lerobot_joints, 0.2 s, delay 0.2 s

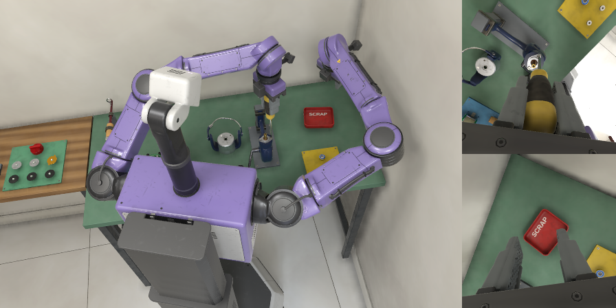R joints 128 56 61 91 69 92 42, 598 -341 227, 35 -6 -93, -58 -80 -17, 44. L joints 120 -12 93 63 75 124 -9, 397 -160 299, 0 -1 -100, -70 -72 1, 30. Torso joints 637. Base. Camera -450 -303 1281, 55 19 -82, 19 -98 -9
{"right_j1.pos": 127.7, "right_j2.pos": 56.3, "right_j3.pos": 61.2, "right_j4.pos": 91.4, "right_j5.pos": 68.7, "right_j6.pos": 92.3, "right_j7.pos": 41.6, "right_grip.pos": 47, "left_j1.pos": 120.4, "left_j2.pos": -12.1, "left_j3.pos": 93.5, "left_j4.pos": 63.1, "left_j5.pos": 75.1, "left_j6.pos": 124.2, "left_j7.pos": -8.9, "left_grip.pos": 32, "t1.pos": 637.3, "forward.pos": 0.0, "left.pos": 0.0, "turn_left.pos": 0.0}

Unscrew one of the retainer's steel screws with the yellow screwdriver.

{"right_j1.pos": 127.7, "right_j2.pos": 56.3, "right_j3.pos": 61.2, "right_j4.pos": 91.5, "right_j5.pos": 68.7, "right_j6.pos": 92.3, "right_j7.pos": 41.6, "right_grip.pos": 47, "left_j1.pos": 122.4, "left_j2.pos": -12.3, "left_j3.pos": 91.1, "left_j4.pos": 62.9, "left_j5.pos": 79.4, "left_j6.pos": 122.0, "left_j7.pos": -67.4, "left_grip.pos": 0, "t1.pos": 637.4, "forward.pos": -0.1, "left.pos": 0.0, "turn_left.pos": 0.0}
